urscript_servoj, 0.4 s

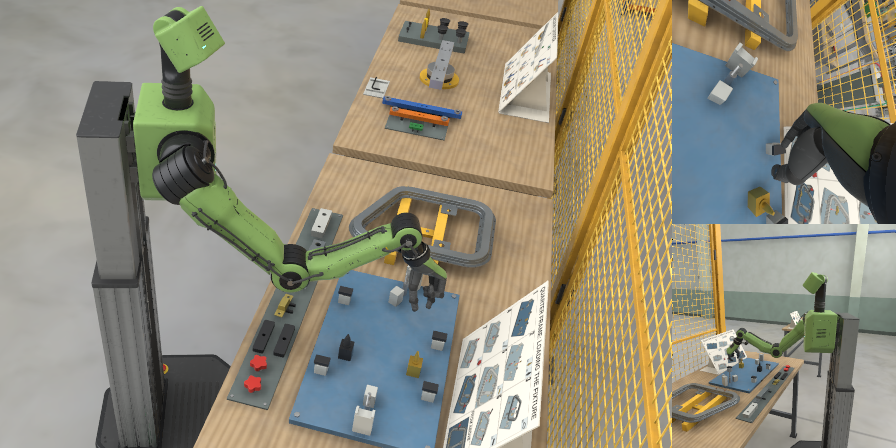R joints 40 5 81 -94 -40, 632 -236 122, -8 -45 -89, 85 44 -30, 18, tips 15 24 124, 15 70 125, 6 43 74, -10 40 66. Torso joints 777. Base. Camera 201 -1473 1403, 12 76 -63, 99 -9 8
servoj([0.6920, 0.0920, 1.4224, -1.6487, -0.6976])
rq_move(208)
set_thumb([0.015, 0.024, 0.124])
set_index([0.015, 0.070, 0.125])
set_middle([0.006, 0.043, 0.074])
set_ring([-0.010, 0.040, 0.066])
set_torso([0.777])
set_base([0.000, 0.000, 0.0000])

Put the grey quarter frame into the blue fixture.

servoj([0.9268, -0.0935, 1.0419, -1.7865, -0.8527])
set_index([0.015, 0.069, 0.125])
set_middle([0.006, 0.043, 0.075])
set_base([0.000, 0.000, -0.0006])
